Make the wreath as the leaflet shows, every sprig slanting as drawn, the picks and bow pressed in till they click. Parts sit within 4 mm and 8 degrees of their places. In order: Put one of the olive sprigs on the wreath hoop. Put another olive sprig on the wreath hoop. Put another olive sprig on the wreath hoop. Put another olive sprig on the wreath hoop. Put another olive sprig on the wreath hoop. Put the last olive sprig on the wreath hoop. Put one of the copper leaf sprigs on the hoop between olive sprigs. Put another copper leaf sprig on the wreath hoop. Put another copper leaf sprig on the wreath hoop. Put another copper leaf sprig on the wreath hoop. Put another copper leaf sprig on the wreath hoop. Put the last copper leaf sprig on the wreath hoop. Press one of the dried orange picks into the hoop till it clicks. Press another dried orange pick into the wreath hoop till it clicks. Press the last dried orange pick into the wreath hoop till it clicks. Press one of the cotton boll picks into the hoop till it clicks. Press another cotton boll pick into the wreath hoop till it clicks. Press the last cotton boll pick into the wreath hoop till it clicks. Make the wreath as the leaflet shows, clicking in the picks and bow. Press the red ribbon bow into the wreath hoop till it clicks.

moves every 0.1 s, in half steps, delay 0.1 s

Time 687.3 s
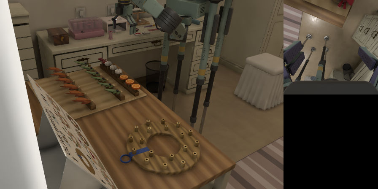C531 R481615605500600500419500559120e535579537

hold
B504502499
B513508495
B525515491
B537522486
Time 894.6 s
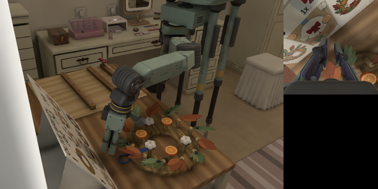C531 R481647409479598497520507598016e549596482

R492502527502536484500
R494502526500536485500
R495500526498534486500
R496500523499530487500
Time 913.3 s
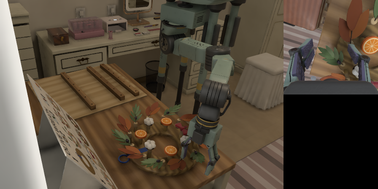C531 R552651399495600495421499562081e581601488

hold
R501494497
R501478497
R499454498
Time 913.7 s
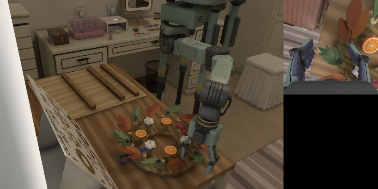C531 R552650398495600495421499562080e581600488

R497440497
R479448480493500505500
R456468462487500510500
R442486448476500516500
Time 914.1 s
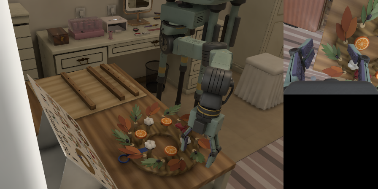C531 R548639394492599490421500562080e575596486

R438496443470500521500
R447506448472500522500
R461512462479500517500
R479508480487500510500
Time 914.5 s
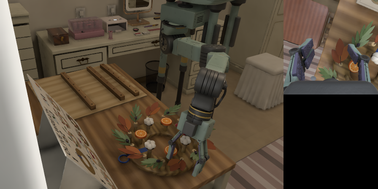C531 R537640384479594473421500562080e575599486

R493502494
hold
R500502500
hold
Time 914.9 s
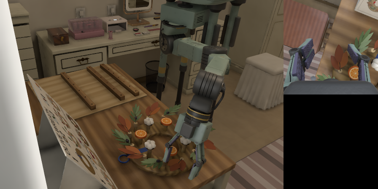C531 R536640383477593470421500562080e577600486

hold
hold
R502502499
hold
hold
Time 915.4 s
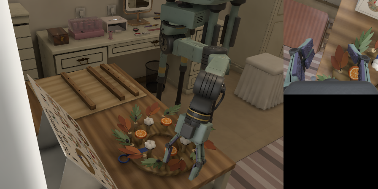C531 R536641383477593470421500562080e577600486

hold
R499526503
R499550503
R500548500
R502528499
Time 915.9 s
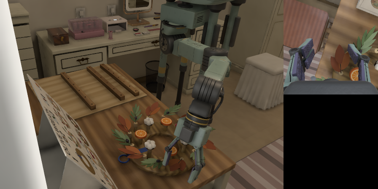C531 R536647383477593470421500562080e579604486

R503510497
R507502495
R507500495
R507500495
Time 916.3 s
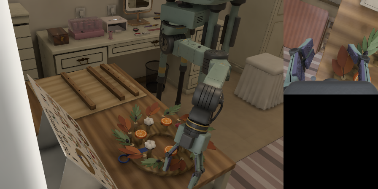C531 R537649383477593470421500562080e579604486

R507500495
R505500496
hold
hold
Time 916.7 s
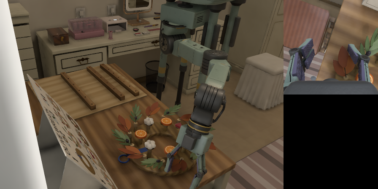C531 R538649382477593470421500562080e578604486

R496500502
R493498505
R495486504
R499470503
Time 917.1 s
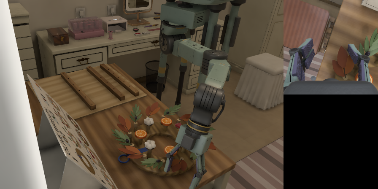C531 R537649382477593470421500562080e578604486

R500444500
R500430500
R498450501
hold
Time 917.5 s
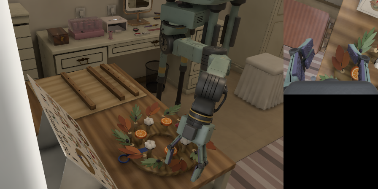C531 R537637383477593470421500562080e576598486

hold
hold
R504472505503502497500
R509444516506506493500
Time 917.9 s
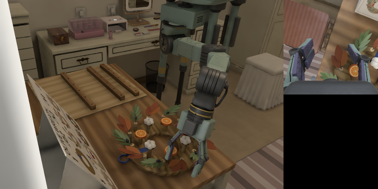C531 R537637383477593471421500562080e574597486

R522430547508512488500
R537436580511516485500
R549454605515516483500e580470543
R553474614515516485500
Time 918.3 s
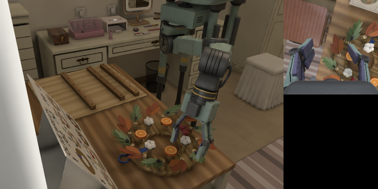C531 R543623394484596478427503569080e583589491

R555484618517516484500
R555484620517518484500
R554488621518518486500
R555494618518518486500
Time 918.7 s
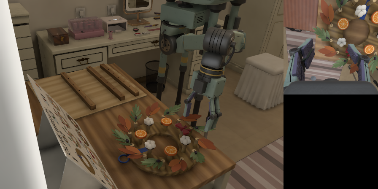C531 R554619419493599489436504577080e600584504

R547498600517514489500
R534500573514510492500
R518502540509506496500
R506500515
